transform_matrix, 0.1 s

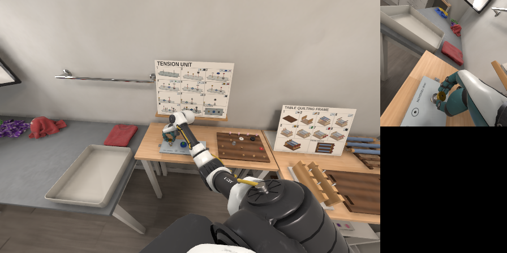R 580 -282 870, 1 0 -100, 78 62 1, 19, tips 15 28 125, 24 62 126, 6 63 126, -10 40 66, -21 39 59. Base. Head -37 41. Camera 70 -54 1483, 59 -45 -67, -60 -80 1
matrix: -0.622 0.783 0.006 0.580 0.783 0.622 0.004 -0.282 -0.001 0.007 -1.000 0.870; gripper: 0.019; thumb: 0.015 0.028 0.125; index: 0.024 0.062 0.126; middle: 0.006 0.063 0.126; ring: -0.010 0.040 0.066; little: -0.021 0.039 0.059
base: 0.000 0.000 0.000
head: -0.642 0.719

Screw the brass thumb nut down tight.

matrix: -0.387 0.922 0.003 0.579 0.922 0.387 -0.001 -0.283 -0.002 0.002 -1.000 0.869; gripper: 0.002; thumb: 0.017 0.048 0.119; index: 0.023 0.053 0.122; middle: 0.006 0.056 0.122; ring: -0.010 0.040 0.063; little: -0.021 0.039 0.056
